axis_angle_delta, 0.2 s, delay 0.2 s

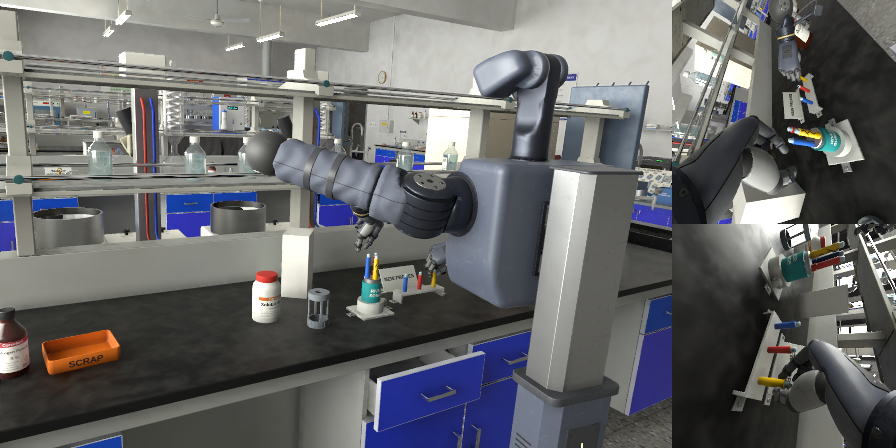R 614 -190 875, 57 -9 -82, 15 99 0, 3, tips 15 33 124, 16 59 126, 6 44 75, -10 40 66, -21 39 59. L 506 134 1016, 35 15 -92, -49 87 -5, 11, tips 15 -28 124, 15 -65 125, 6 -43 73, -10 -40 66, -21 -39 59. Base. Camera -737 733 1372, 90 -37 -21, -37 -93 5

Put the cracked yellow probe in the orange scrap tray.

right position: 0.0 0.0 0.0; gripper: 0.0; thumb: 0.1 1.2 -0.4; index: 0.2 -1.1 -0.4; middle: 0.0 0.0 -0.5; ring: 0.0 0.0 -0.5; little: 0.1 0.1 -0.4
left position: 0.5 -4.0 0.2; rotation: 0.27 -0.44 -0.86 17.1; gripper: 0.9; thumb: 0.0 0.0 0.0; index: 0.0 0.1 0.0; middle: 0.0 0.0 0.0; ring: 0.0 0.0 0.0; little: 0.0 0.0 0.1
base: 0.0 0.0 0.0
